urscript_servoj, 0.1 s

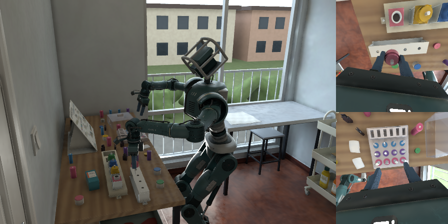R joints 73 69 -67 118 -105 90 26, 444 -317 201, 26 -4 -96, 33 -94 13, 62. L joints 87 66 -89 93 89 -89 21, 470 383 162, -1 0 -100, -11 -99 0, 38. Torso joints 371. Base. Camera 431 1626 853, -9 -94 -32, -100 10 1
servoj([1.2677, 1.2094, -1.1657, 2.0545, -1.8282, 1.5744, 0.4535]) # right
rq_move(111) # right
servoj([1.5232, 1.1448, -1.5562, 1.6202, 1.5561, -1.5473, 0.3698]) # left
rq_move(167) # left
set_torso([0.371])
set_base([0.000, 0.000, 0.0000])

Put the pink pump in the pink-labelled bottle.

servoj([1.2675, 1.2093, -1.1659, 2.0543, -1.8282, 1.5736, 0.4534]) # right
servoj([1.5187, 1.0990, -1.5274, 1.5491, 1.5545, -1.5674, 0.7710]) # left
rq_move(202) # left
set_base([0.000, 0.000, 0.0001])
